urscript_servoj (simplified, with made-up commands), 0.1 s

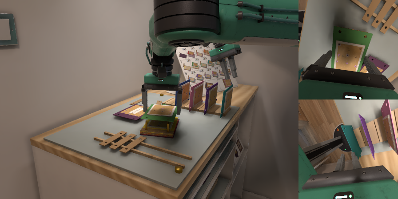R joints 100 21 -99 111 -60 78 4, 400 10 156, -38 9 -92, 91 -14 -38, 22. L joints 98 60 -109 113 89 -78 -13, 523 313 72, -1 0 -100, 91 41 -1, 104. Torso joints 639. Base. Camera 94 936 335, 59 -76 -29, -79 -61 0
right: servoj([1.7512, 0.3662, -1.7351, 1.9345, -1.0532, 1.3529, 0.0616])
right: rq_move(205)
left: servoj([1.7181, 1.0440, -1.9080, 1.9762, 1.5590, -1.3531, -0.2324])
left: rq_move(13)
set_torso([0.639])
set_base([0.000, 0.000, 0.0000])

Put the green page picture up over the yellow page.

right: servoj([1.7513, 0.3674, -1.7352, 1.9350, -1.0533, 1.3531, 0.0611])
left: servoj([1.6984, 1.0472, -1.9143, 1.9755, 1.5385, -1.3359, -0.2320])
left: rq_move(27)
set_base([0.000, 0.000, -0.0004])
